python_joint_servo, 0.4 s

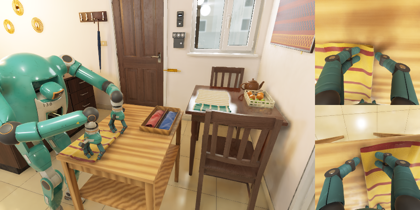R joints 63 31 -42 79 57 -101 -134, 507 -132 783, -9 0 -100, -100 -1 9, 35, tips 0 -27 145, 12 25 147, -12 25 147. L joints 63 30 -44 82 58 -101 -130, 494 114 783, -8 0 -100, 100 -1 -8, 34, tips 0 26 145, 12 -25 147, -12 -25 147. Torso joints 461. Base. Camera 1051 -683 1356, -31 87 -39, 94 34 -1
right.servo_j([1.102, 0.534, -0.738, 1.370, 1.004, -1.771, -2.333])
right.gripper.move(0.035)
right.move_thumb(0.000, -0.027, 0.145)
right.move_index(0.012, 0.025, 0.147)
right.move_middle(-0.012, 0.025, 0.147)
left.servo_j([1.096, 0.527, -0.770, 1.438, 1.006, -1.764, -2.260])
left.gripper.move(0.034)
left.move_thumb(0.000, 0.026, 0.145)
left.move_index(0.012, -0.025, 0.147)
left.move_middle(-0.012, -0.025, 0.147)
torso.move(0.461)
base.move(0.000, 0.000, 0.000)

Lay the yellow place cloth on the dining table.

right.servo_j([1.091, 0.531, -0.744, 1.369, 0.996, -1.758, -2.333])
right.move_middle(-0.012, 0.026, 0.146)
left.servo_j([1.095, 0.511, -0.782, 1.416, 0.995, -1.746, -2.263])
left.move_middle(-0.012, -0.025, 0.146)
